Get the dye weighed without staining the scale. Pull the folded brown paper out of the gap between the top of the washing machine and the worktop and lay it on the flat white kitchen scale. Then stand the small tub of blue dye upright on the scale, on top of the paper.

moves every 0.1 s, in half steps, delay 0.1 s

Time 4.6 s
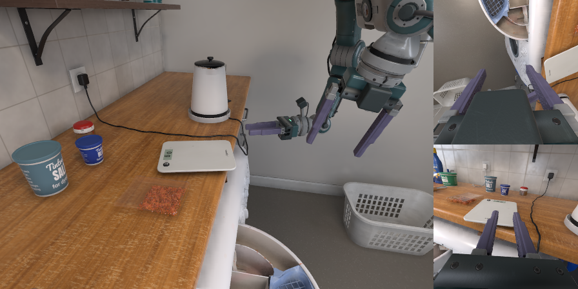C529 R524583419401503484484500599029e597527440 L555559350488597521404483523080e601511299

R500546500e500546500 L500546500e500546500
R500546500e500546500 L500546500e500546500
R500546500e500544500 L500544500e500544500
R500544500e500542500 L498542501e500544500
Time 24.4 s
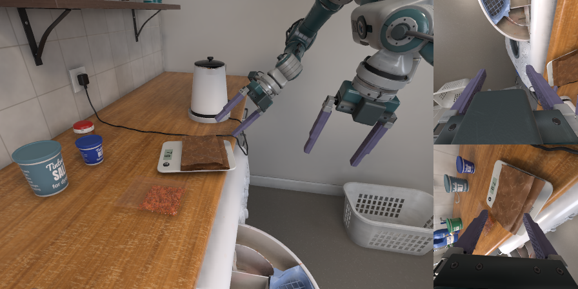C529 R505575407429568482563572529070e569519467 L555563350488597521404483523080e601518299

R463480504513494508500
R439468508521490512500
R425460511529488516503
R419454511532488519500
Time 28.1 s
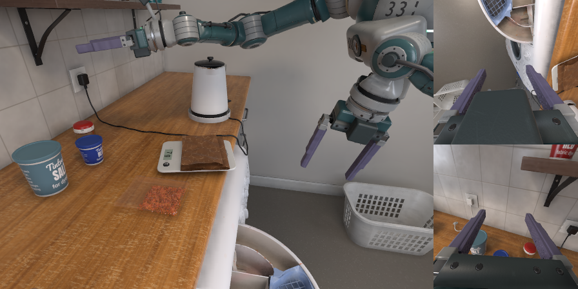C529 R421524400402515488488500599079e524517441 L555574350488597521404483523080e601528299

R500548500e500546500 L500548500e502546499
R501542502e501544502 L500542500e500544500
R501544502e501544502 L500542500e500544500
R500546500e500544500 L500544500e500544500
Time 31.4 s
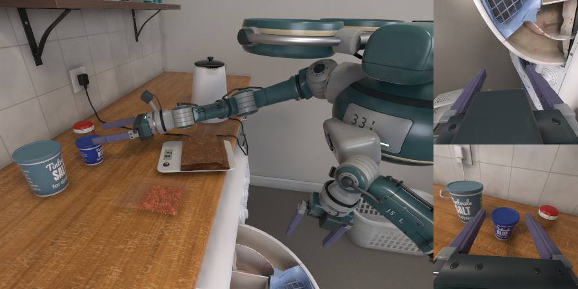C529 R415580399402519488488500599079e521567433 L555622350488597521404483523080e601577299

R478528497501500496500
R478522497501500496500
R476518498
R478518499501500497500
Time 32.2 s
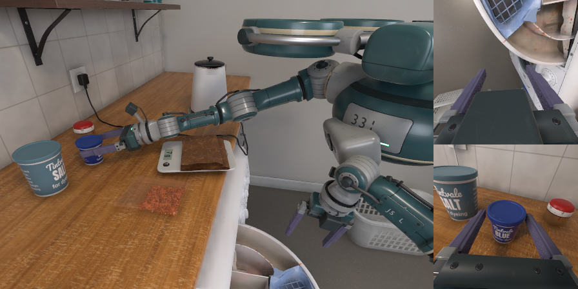C529 R407588398403523488488500599079e518562417 L555622350488597521404483523080e601577299

R501504502500500500500
R499502503500500500497
hold
hold
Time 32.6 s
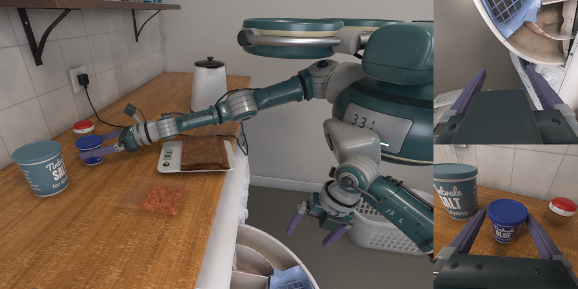C529 R406589398404523488487500599079e517560414 L555622350488597521404483523080e601577299

hold
hold
hold
hold
R500500500500500500497
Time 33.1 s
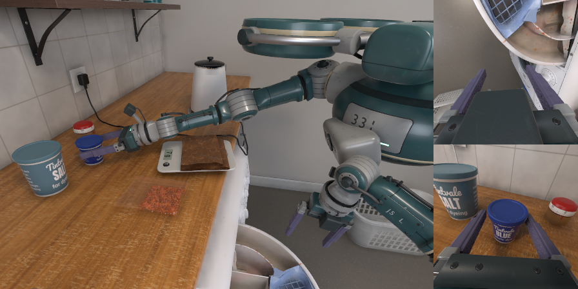C529 R406589398404523488487500599076e517560414 L555622350488597521404483523080e601577299

hold
R500500500500500500497
hold
R500500500500500500497
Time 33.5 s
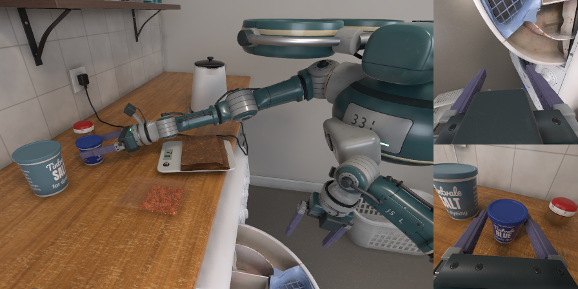C529 R406589398404523488487500599070e517560414 L555622350488597521404483523080e601577299

hold
R500500500500500500497
hold
R500500500500500500497
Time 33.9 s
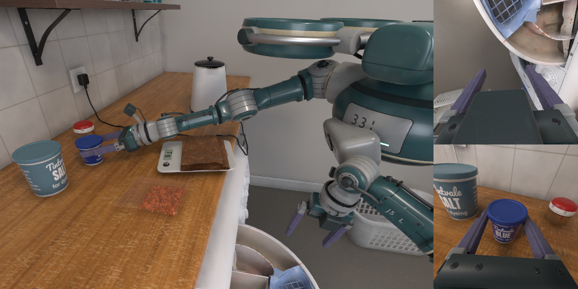C529 R406588398404523488487500599064e517560414 L555622350488597521404483523080e601577299

hold
R500500500500500500497
hold
R500500500500500500497
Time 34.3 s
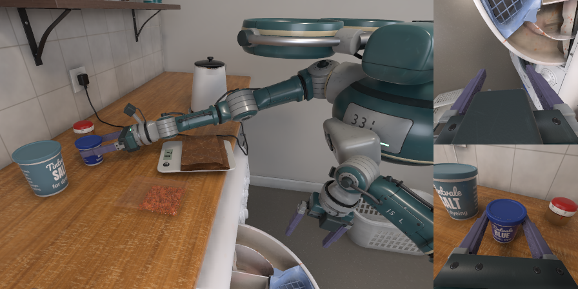C529 R406589398404523488487500599061e517560414 L555622350488597521404483523080e601577299

R500500500500500500497
R500500500500500500497
hold
R500500500500500500497
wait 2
R500496500 L500496500
R500486500e500490506 L500486500e500486500
R501470502e502474506 L500470500e500470500
R500452500e501462510 L498454501e500456500
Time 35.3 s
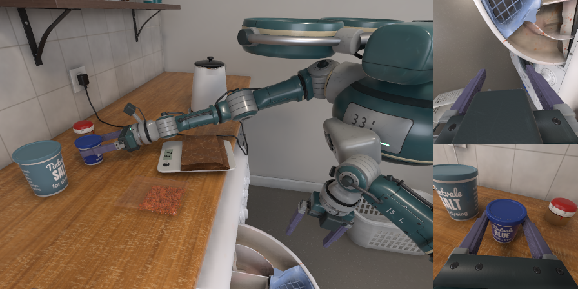C529 R406587398404524488488500599060e517558415 L555620350488597521404483523080e601574299

R500442500e501460521 L500444500e496450499
R501448502e501460515 L500448500e497454499
R500456500e501458502 L500456500e500458500
R500458500e499456498 L500458500e500458500
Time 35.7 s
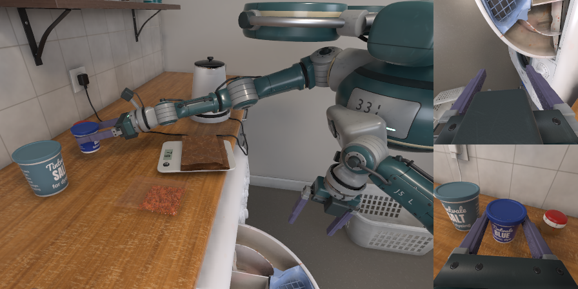C529 R406577398404524488488500599060e517552418 L555611350488597521404483523080e600567299

R500456500e500456500 L498458501e500456500
R500456500e500456500 L498458501e500456500
R500458500e501456497 L500458500e502456499
R500466500e501456489 L499466498e504460501
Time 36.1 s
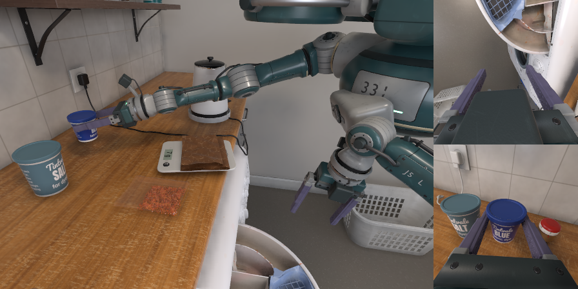C529 R406567398404524488487500599060e517540417 L555601350488597521404483523080e600555299

R500480500e500464483 L500480500e504472501
L500494500
hold
hold
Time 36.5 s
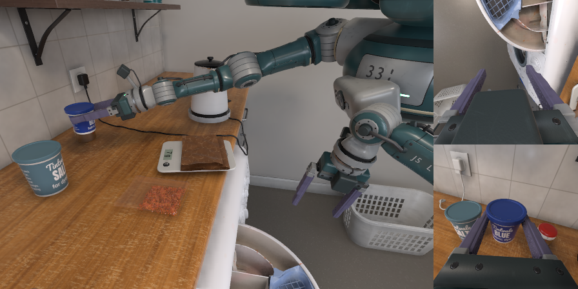C529 R406564398404524488487500599060e517536415 L555598350488597521404483523080e601552299

hold
hold
R510498505501502502500
R525502504500500500500
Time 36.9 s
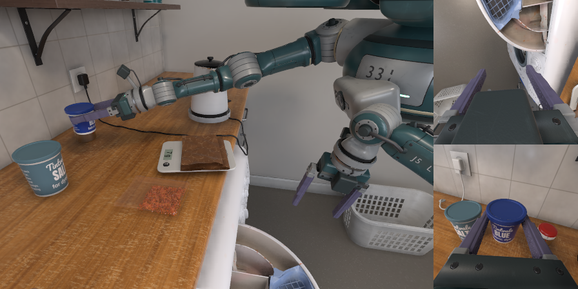C529 R406563398404523488488500599060e517536415 L555597350488597521404483523080e601552299

R537506502
R547506501
R562504502
R578506505
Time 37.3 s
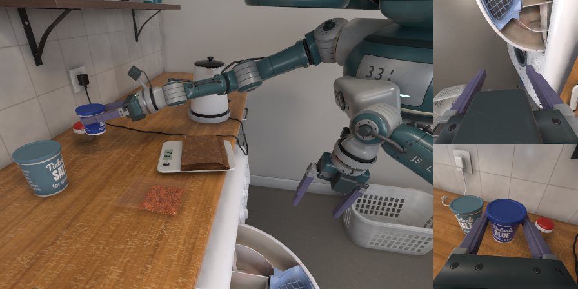C529 R417565399404524488488500599060e523545433 L555597350488597521404483523080e601552299

R590506505
R601506505
R606508506
R606508506
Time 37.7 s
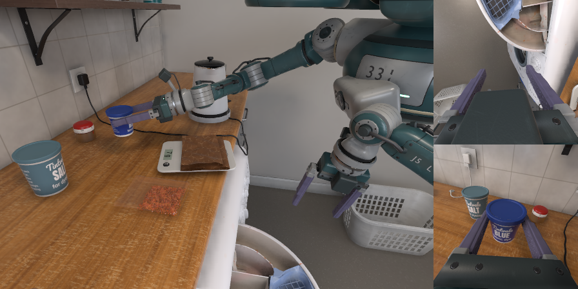C529 R434566401404524488488500599060e529547446 L555597350488597521404483523080e601552299

R608510507
R608508507
R608510507
R606508508
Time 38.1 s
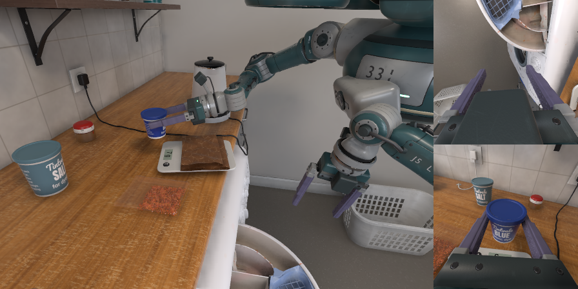C529 R459568403404524488487500599060e538542460 L555597350488597521404483523080e601552299

R602510507
R596512507
R572516505
R546522503
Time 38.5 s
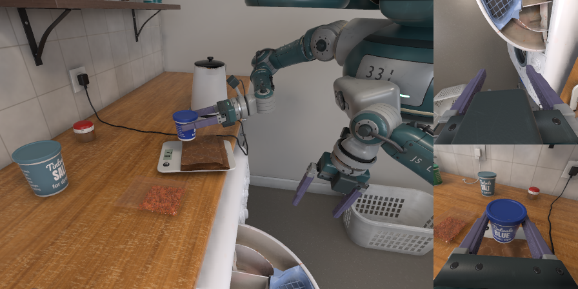C529 R477571404404524488487500599060e541540464 L555597350488597521404483523080e601552299

R524528502
R515534501
R508536499
R504536499
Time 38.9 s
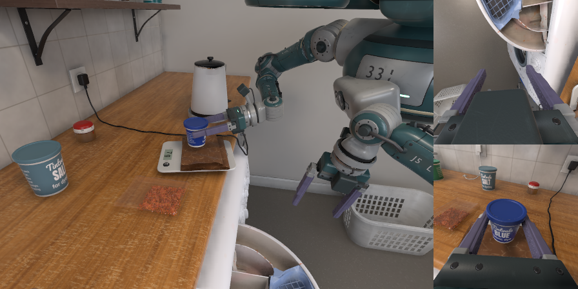C529 R482577405404524488488500599060e545543464 L555597350488597521404483523080e601552299

R502532499
R503528501
R503520501
hold
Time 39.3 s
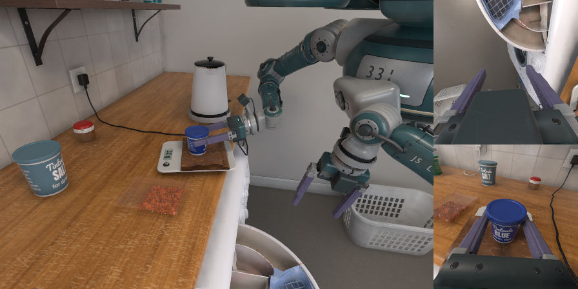C529 R483583405404523488488500599060e547548463 L555597350488597521404483523080e601552299

hold
hold
R500500500500500500520
hold
